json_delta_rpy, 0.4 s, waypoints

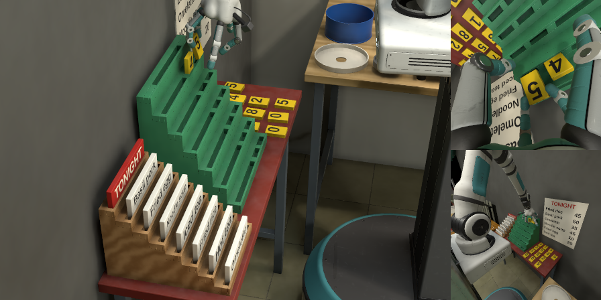R 584 83 307, 34 -2 -94, 94 -9 34, 67, tips 0 -39 146, 97 -32 140, 27 33 146, -26 33 146, -104 -34 137. Base. Camera 287 1773 1191, 12 -81 -58, -99 -14 -1

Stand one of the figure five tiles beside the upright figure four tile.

{"arm": {"position": {"x": 9.3, "y": -1.7, "z": -11.0}, "rotation": {"roll": -0.6, "pitch": 0.0, "yaw": 0.3}, "grip": 0.40, "thumb": {"thumb_x": 0.0, "thumb_y": -0.2, "thumb_z": -0.4}, "index": {"index_x": 0.1, "index_y": -0.1, "index_z": -0.1}, "middle": {"middle_x": -2.5, "middle_y": -0.3, "middle_z": -0.6}, "ring": {"ring_x": 3.5, "ring_y": -0.7, "ring_z": -0.9}, "little": {"little_x": -0.9, "little_y": -0.5, "little_z": -0.6}}, "base": {"forward": 0.0, "left": -0.1, "turn_left": 0.0}}
